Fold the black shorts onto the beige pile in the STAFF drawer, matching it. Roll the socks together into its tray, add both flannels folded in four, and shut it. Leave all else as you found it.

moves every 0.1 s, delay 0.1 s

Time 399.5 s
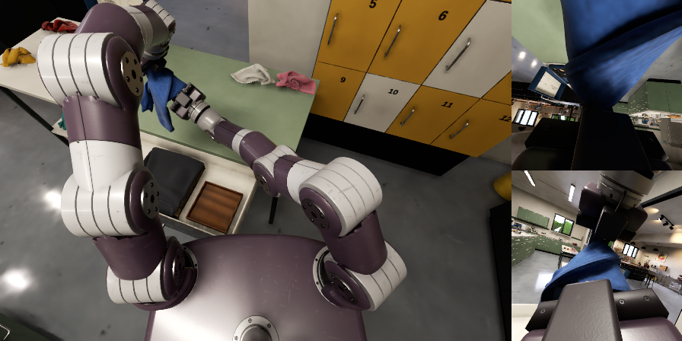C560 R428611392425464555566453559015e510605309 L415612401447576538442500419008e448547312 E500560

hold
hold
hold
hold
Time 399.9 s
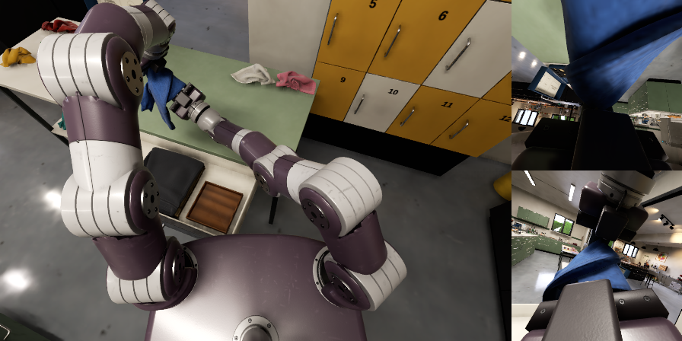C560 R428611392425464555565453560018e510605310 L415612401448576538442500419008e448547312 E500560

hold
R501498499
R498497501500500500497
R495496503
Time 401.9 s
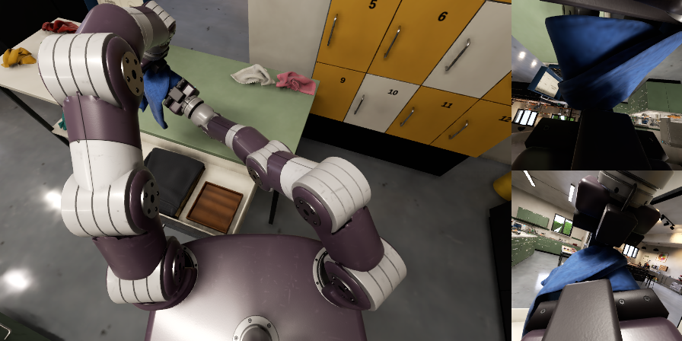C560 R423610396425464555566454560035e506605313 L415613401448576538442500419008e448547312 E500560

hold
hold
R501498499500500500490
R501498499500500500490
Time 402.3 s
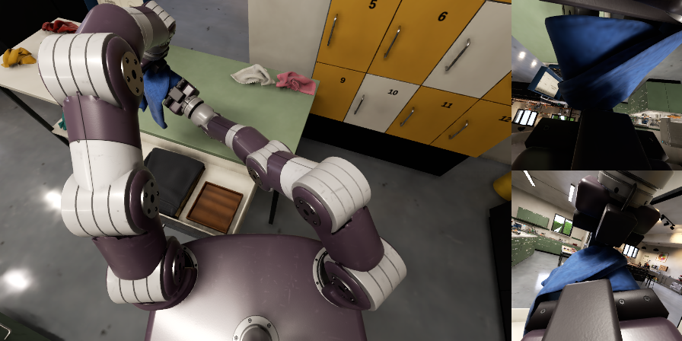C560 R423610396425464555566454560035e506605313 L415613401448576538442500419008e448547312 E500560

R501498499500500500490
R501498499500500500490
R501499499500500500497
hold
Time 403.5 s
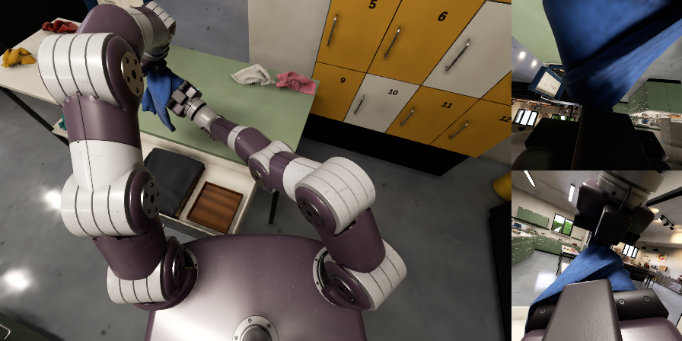C560 R425611394425464555566453559022e507604312 L415613401448576538442500419008e448547312 E500560

R505501496500500500510e504505498
R505500496e503505497 Le500502501
R505500496500500500497e503503498
R505500496e503502499
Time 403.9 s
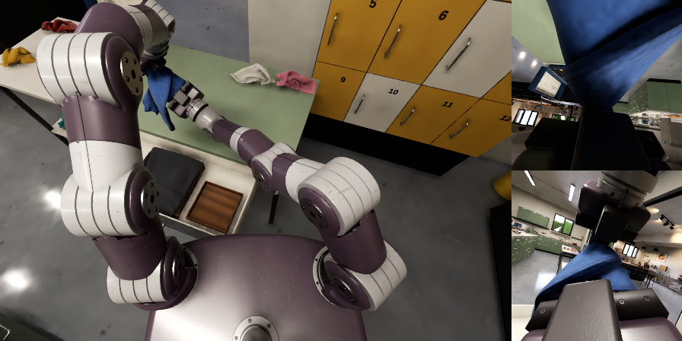C560 R427611393425464555566453559022e509604310 L415612401448576538442500419008e448547312 E500560

R504500497e502503499
R503500498
hold
hold
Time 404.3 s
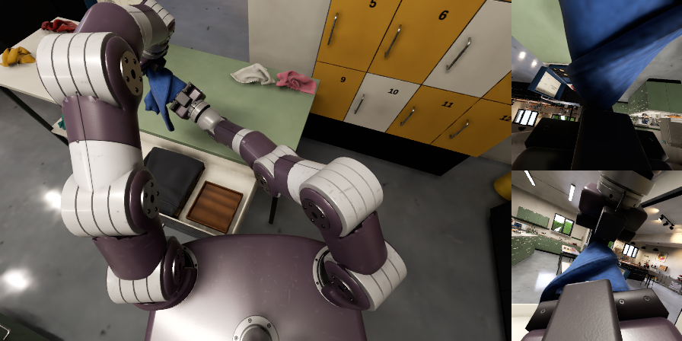C560 R428611392425464555565453559013e510605309 L415611401448576538442500419008e448547312 E500560

R501499498
hold
hold
hold
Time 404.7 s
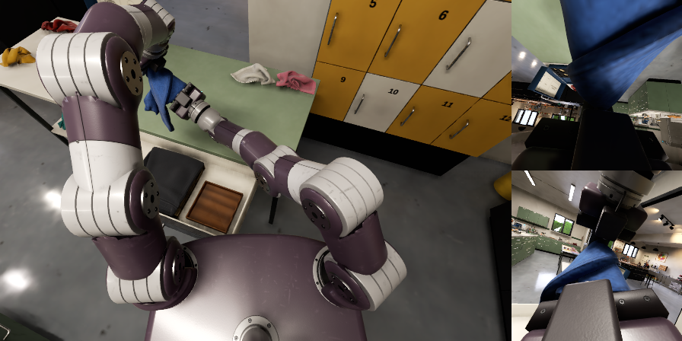C560 R428611392425464555565453559013e510604309 L415611401447576538442500419008e448547312 E500560

hold
hold
R501499499
hold
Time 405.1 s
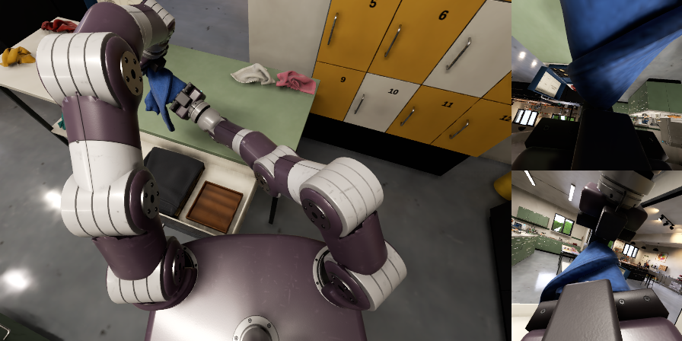C560 R428611392425464555565453560013e510605309 L415611401447576538442500419008e448547312 E500560

hold
R502499499
hold
hold
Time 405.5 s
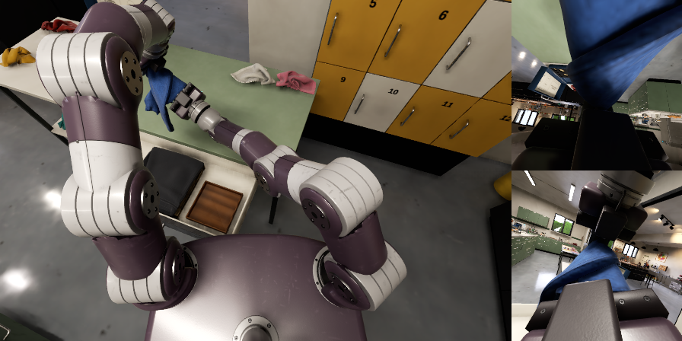C560 R428611392425464555565453559013e510605309 L415611401447576538442500419008e448547312 E500560

hold
hold
hold
hold
hold
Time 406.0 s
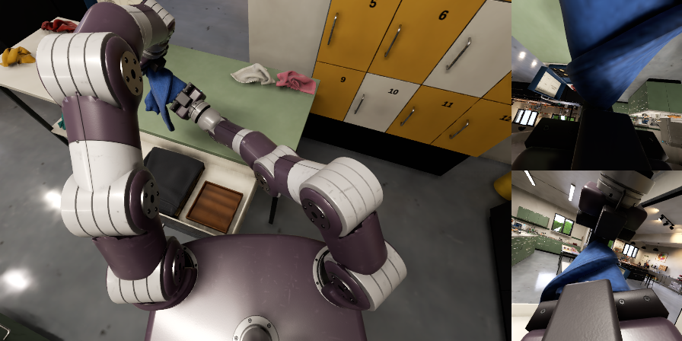C560 R428611392425464555565453560013e510605309 L415611401447576538442500419008e448547312 E500560

hold
R508507492497500497500 L508510492497500497500
R514516485495500493500e511480491 L515521486495500493500e501500501
R517517483494499491500e511475491 L518524483494500491500e500499501
R517517484494499491500 L518524483494500490500
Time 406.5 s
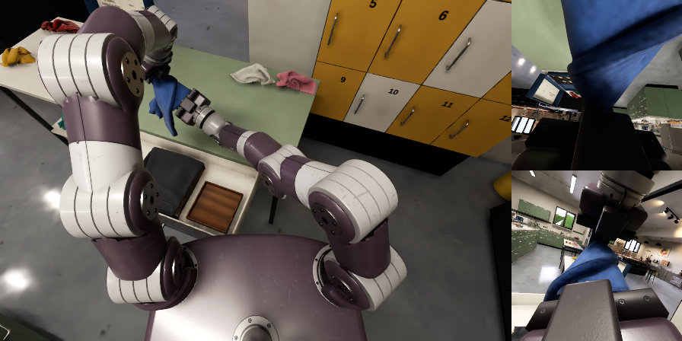C560 R432617388422472556562452562013e512601307 L419618397453581534442500419008e449547311 E500560

R516518484494499491500 L517524484493500490500
R515519485493500490500 L517525484493500490500
R515518485493500490500e508480492 L517524483494500491500e499503502
R515518484494499491500e507478496 L517524483494499491500e500503501
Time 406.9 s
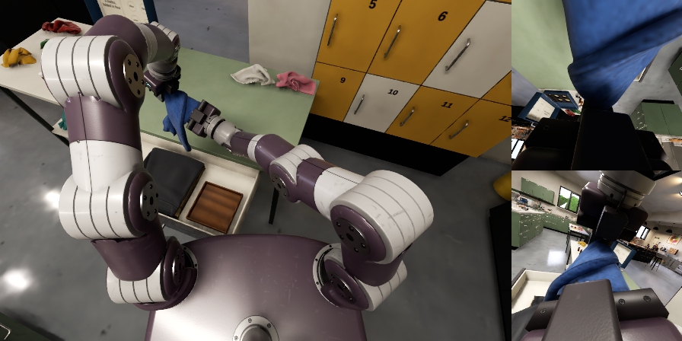C560 R439626382419490558555450567013e518594302 L426630390465590525442500418008e448548312 E500560

R515517484494499491500e506480496 L517523483494499490500e499504503
R515518485494499491500 L517523484493500490500
R515518485494499491500 L517524484493500491500
R515518485493500490500 L517524483494500491500
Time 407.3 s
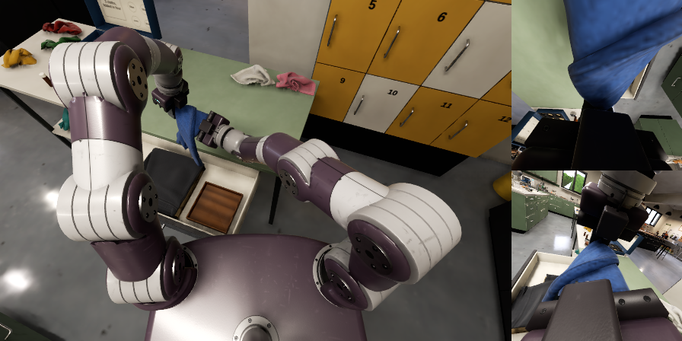C560 R445635375418506557547450573013e521586299 L433642383478596515443500418008e448550313 E500560

R514518485493500490500 L517523483494500490500
R514518485494499491500 L517523483494500490500
R514518486494499491500 L517523484494499490500
R514518486494500490500 L517523484494499490500
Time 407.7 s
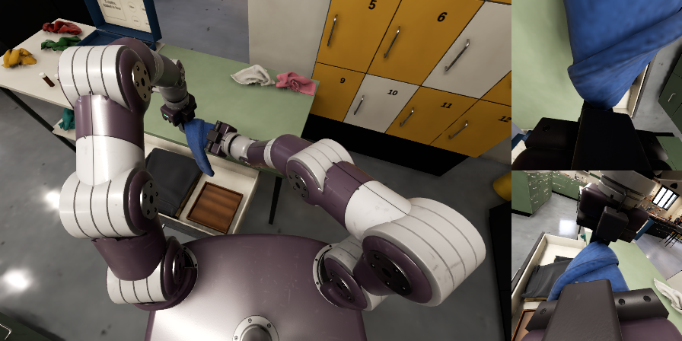C560 R451643369420524555540452578013e524581296 L440653376492600505443500418008e448553316 E500560

R513518485494500490500 L517522483494500490500
R513518485494499491500 L517522483494500491500
R513518486494499491500 L517522484494500491500
R513518486493500491500 L517523484494500490500
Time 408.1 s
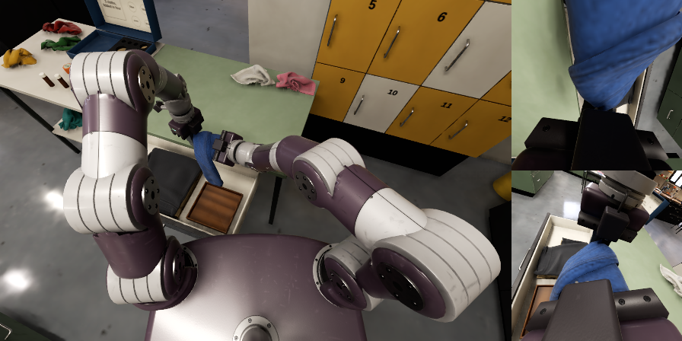C560 R457652363424540552532454583013e526578293 L448663368506600496444500417008e447557319 E500560

R512518487493500490500 L517522484494500490500
R512519486494499490500 L517522484494500490500
R512519486494499491500 L517522484494499490500
R513519486494500491500 L516522483494499491500
